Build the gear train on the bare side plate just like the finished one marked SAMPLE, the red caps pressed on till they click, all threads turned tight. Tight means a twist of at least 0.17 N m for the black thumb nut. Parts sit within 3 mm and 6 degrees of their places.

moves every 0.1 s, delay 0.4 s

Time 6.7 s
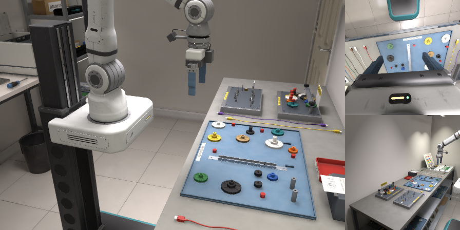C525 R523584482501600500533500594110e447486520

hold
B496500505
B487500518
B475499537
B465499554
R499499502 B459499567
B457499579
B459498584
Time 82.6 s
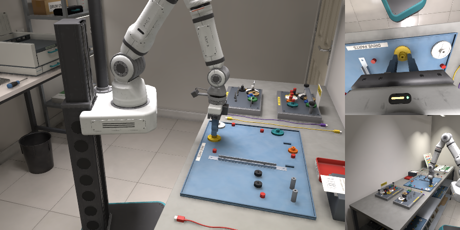C525 R545647521500600500528500596027e510503535

hold
R500500500
hold
hold
hold
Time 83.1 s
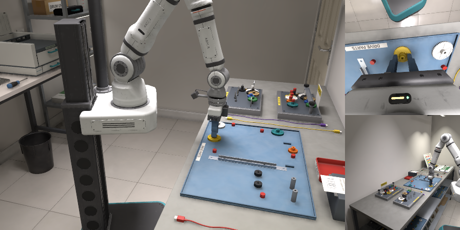C525 R545647521500600500528500596025e511503535

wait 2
R500489500
R500477501
R501465504
R503459509
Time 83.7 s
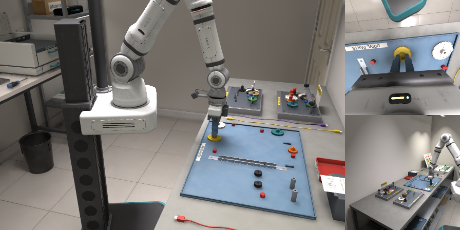C525 R545647521500600500528500596013e511503535

R509461521
R514469533
R518480542
R519489546
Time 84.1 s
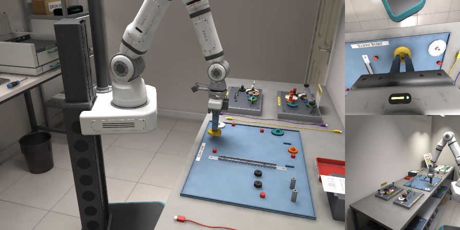C525 R546636522500600500528500596013e499496541

R519496548
R520499548
R520500549
R520501549
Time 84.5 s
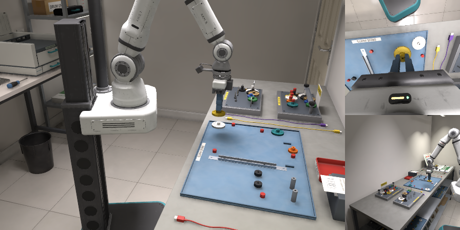C525 R552624538500600499528501596013e495493550

R520501549
R520501548
R521501548
R520501549
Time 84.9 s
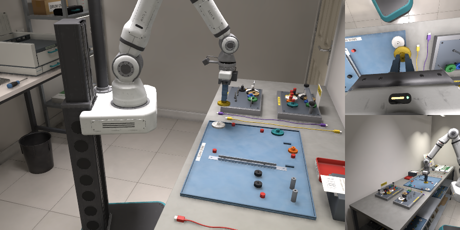C525 R560623559500600499528501596013e499495559

R520501549
R520501549
R520501549
R520500548
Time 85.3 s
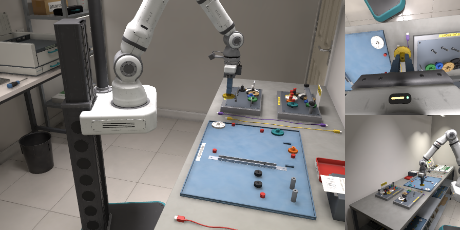C525 R569623580500600500528500596013e506499568

R520500548
R520500548
R520501548
R519502546
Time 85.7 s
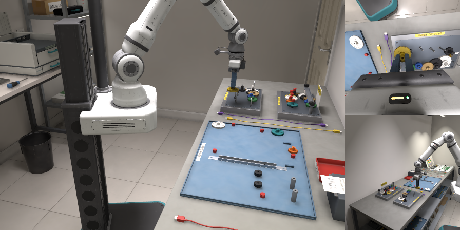C525 R577623602500600500528500596013e512505578

R515506537
R510511526
R505513514500500499500
R502512505
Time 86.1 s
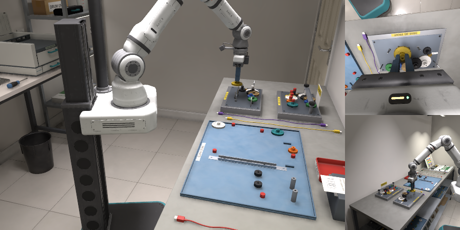C525 R586623623500600500528500596013e519513589

R500507500
R500502499
hold
hold
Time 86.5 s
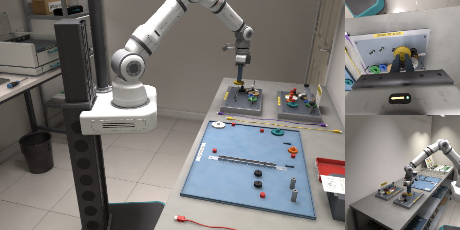C525 R589628633500600500528500596013e522519594

hold
R499501500
R499503500
R499504500
R500505500
R500505500
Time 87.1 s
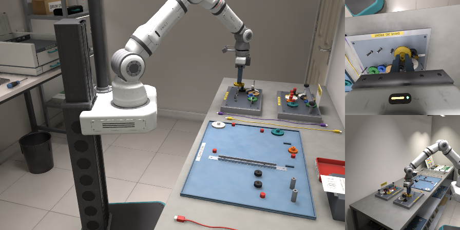C525 R590629633500600500528500596013e522519594

R500505500
R500505500
R500505500
R500505500
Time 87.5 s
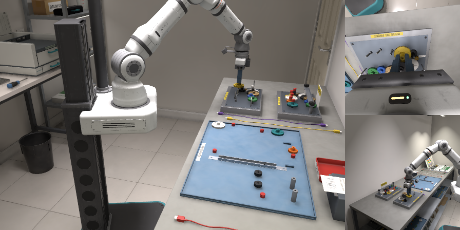C525 R589631633500600500528500596013e523520594

R500505500
R500505500
R500505500
R500505500
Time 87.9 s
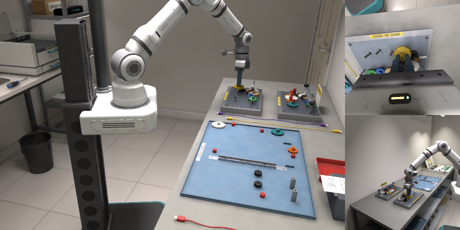C525 R589633633500600500528500596013e524521595

R500504500
R500504500
R500505500
R500505500
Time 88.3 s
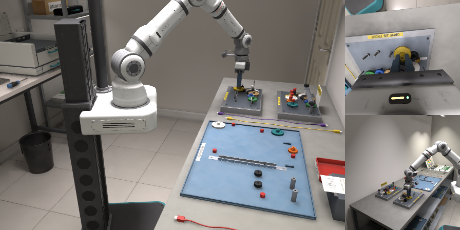C525 R589636633500600500528500596013e525522595

R500505500
R500505500
R499505500
hold
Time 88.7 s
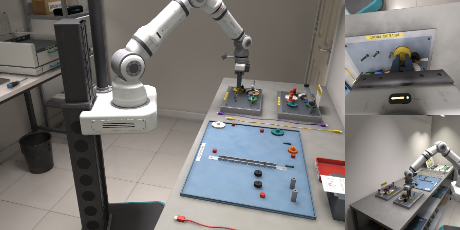C525 R589638633500600500528500596013e525523596

R500501500
hold
hold
R500500500500500500514
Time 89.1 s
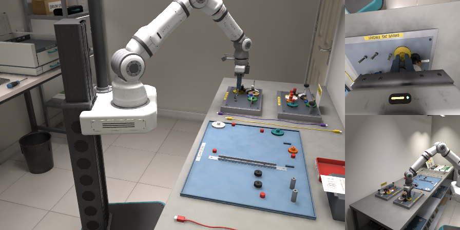C525 R589640633500600500528500596013e526524596

hold
hold
hold
hold
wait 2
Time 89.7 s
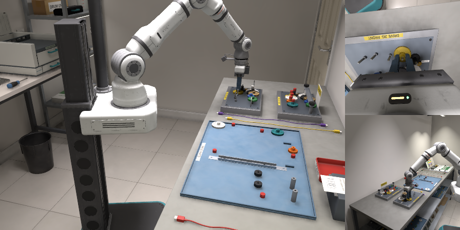C525 R589640633500600500528500596025e526524596

R500489500
R499479498
R494473487
R489474475
R483483463
R480493456
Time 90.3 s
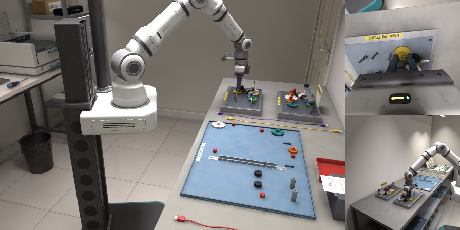C525 R590637633500600500528500596027e524522595

R479499453
R479500452
R478499452
R478499453
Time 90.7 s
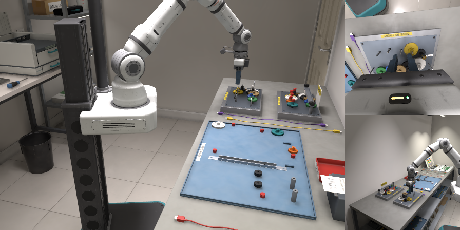C525 R584628620501600500528500596027e518511586

R478500453
R479500453
R479500453
R479501453
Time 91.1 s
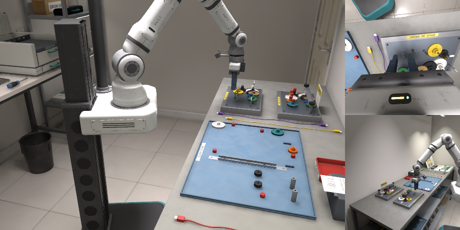C525 R575628599501600500528499596027e512503575

R479502453
R479505453
R479510455500500501500
R481515458
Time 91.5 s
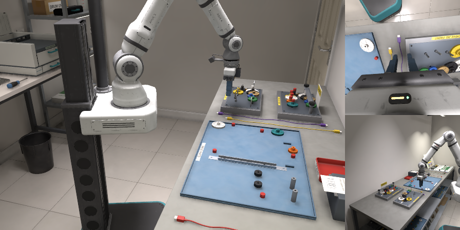C525 R566628579501600500528499596027e506498565

R486519467
R491521478
R495519489
R498514496
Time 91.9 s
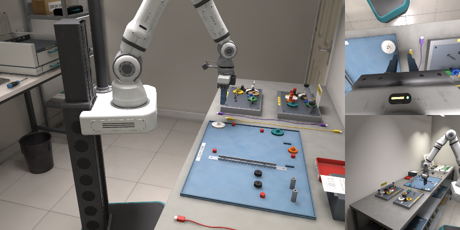C525 R557632558500600501528499596027e504497556

hold
R500501500
hold
hold
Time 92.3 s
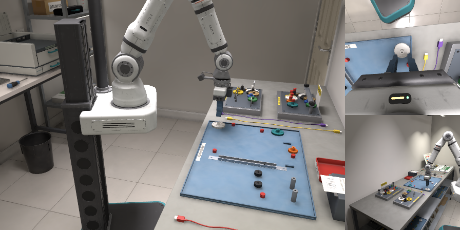C525 R553640550500600500528500596027e510500553

R500507501
R500513501
R500517500
R500516500
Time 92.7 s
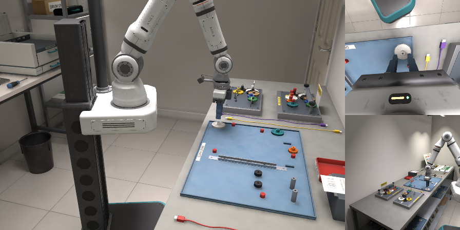C525 R553641550500600500528500596027e510500553

R500511500
R500506500
hold
hold
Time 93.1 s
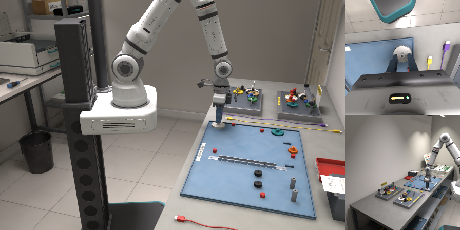C525 R553648550500600500528500596027e516504553

R500499500500500500473
hold
hold
R500500500
hold
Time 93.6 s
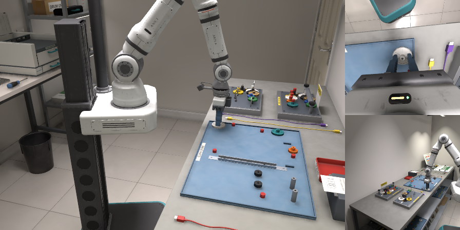C525 R553649550500600500528500596027e517505553

hold
hold
hold
R500489500
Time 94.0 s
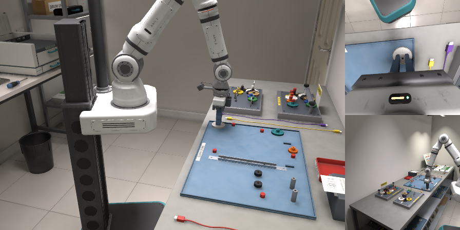C525 R553649550500600500528500596013e517505553

R501476501
R502463505
R505456511
R511460525
R517471538500500500500
R522483546
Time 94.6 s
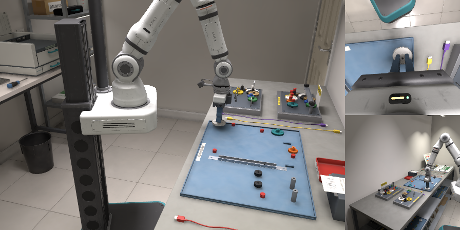C525 R553642550500600500528500596013e509500553

R524492549
R524497550
R524500551
R523501551
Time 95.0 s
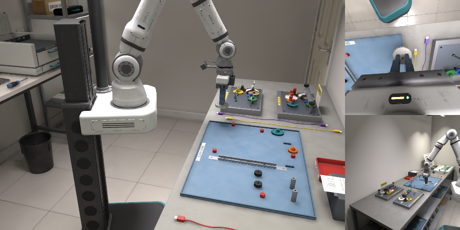C525 R559627563500600500528500596013e502496560

R524501551
R524501551
R524501551
R523500550
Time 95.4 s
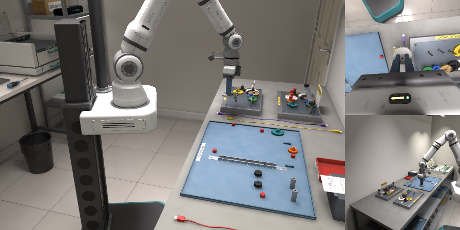C525 R569625585500600500528500596013e508500571

R522501548
R518506540
R514512529
R508514515
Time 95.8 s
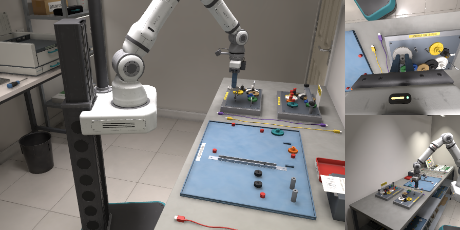C525 R579625608500600500528500596013e515507582

R503512505
R500507501
hold
hold
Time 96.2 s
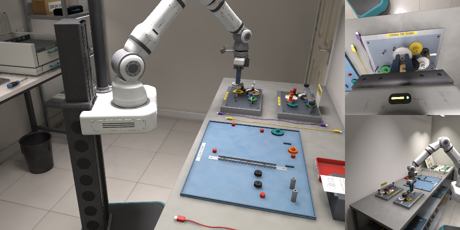C525 R586629623500600500528500596013e521515589

hold
R499500499
R499502499
R500503499
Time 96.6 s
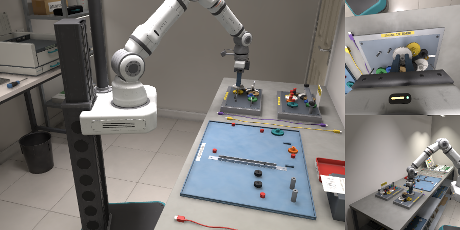C525 R587632624500600500528500596013e521516590

R500504500
R500505500
R499505500
R500505500
R500505500
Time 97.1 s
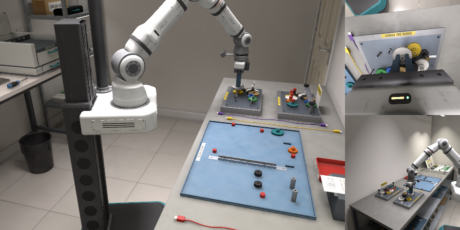C525 R587633623500600500528500596013e522516590

R500505500
R500504500
R500504500
R500505500
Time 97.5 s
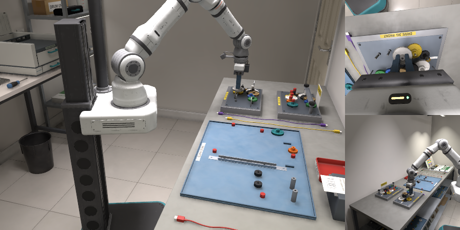C525 R587635624500600500528500596013e523518590

R499505500
R499505500
R500505500
R500505500
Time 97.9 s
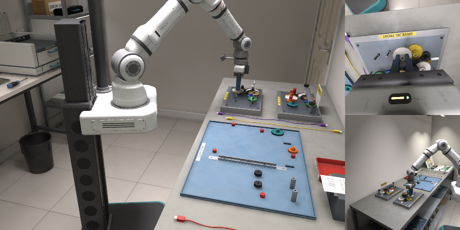C525 R587637624500600500528500596013e524519591

R500503500
hold
hold
R500500500499500500514
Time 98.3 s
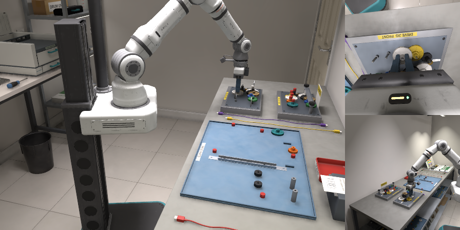C525 R587640624500600500528500596013e525520591

hold
hold
hold
hold
hold
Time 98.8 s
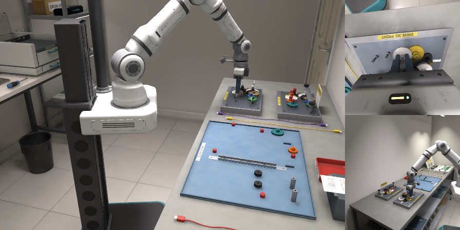C525 R587640624500600500528500596013e525520592

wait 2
R499489499
R500478497
R503472485
R506474471
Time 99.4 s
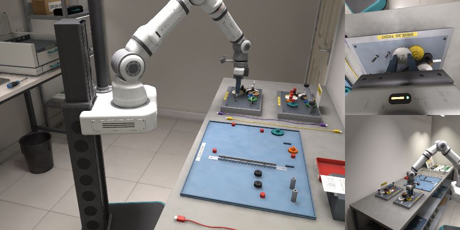C525 R587640624500600500528500596027e525520592

R509484458
R511494451
R511500448
R511500448500500500500
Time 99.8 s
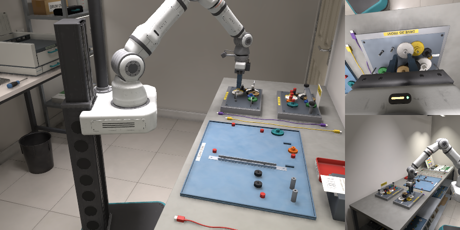C525 R588630617500600500528500596027e521514586

R511500448
R511500447
R511500447
R511499448
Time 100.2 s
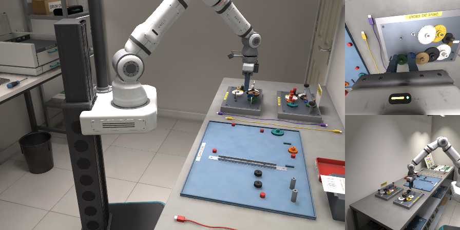C525 R593628595500600500528500596027e523512575

R511499448
R511500448
R512500448500500500500
R512500448
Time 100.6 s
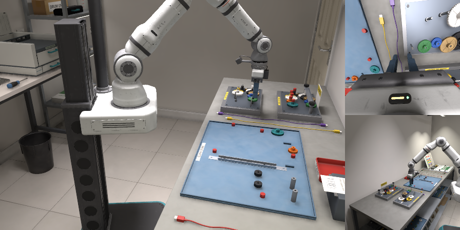C525 R598628572500600500528500596027e525512564

R511500448
R511500448
R511500448
R511501447
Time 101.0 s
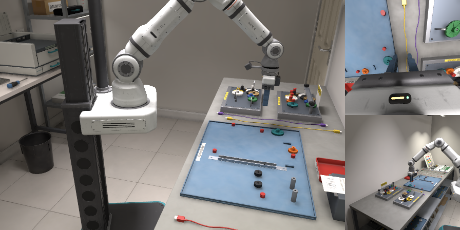C525 R603628549500600500528500596027e528514553

R511502447
R511505448
R511510450
R511514453
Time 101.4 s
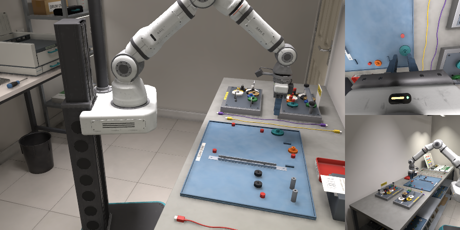C525 R608628526500600500528500596027e532519541

R508519463
R505521475
R502519488
R501513495
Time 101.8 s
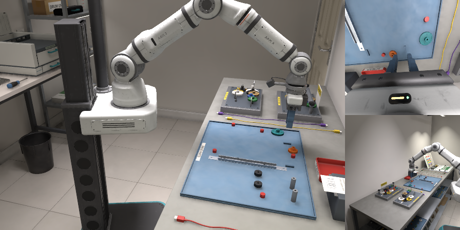C525 R613632504500600500528500596027e536529530

R500507499
hold
hold
hold
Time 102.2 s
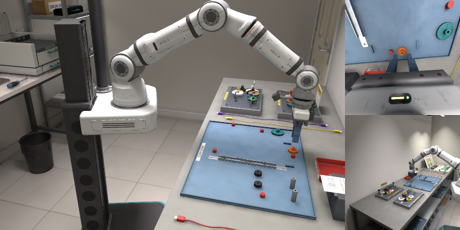C525 R614640497500600500528500596027e539535526

R500506500
R500512500
R500517500
R500517501
R500511501
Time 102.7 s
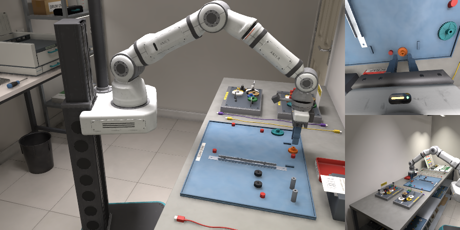C525 R614641497500600500528500596027e540536525

R500505500
hold
hold
R500500500500500500473
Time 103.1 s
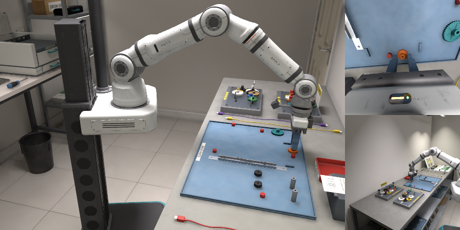C525 R614648497500600500528500596027e541540525

hold
hold
hold
hold
hold
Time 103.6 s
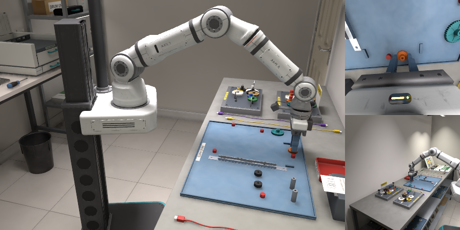C525 R615649497500600500528500596027e542540525

hold
hold
R500489500
R499476501
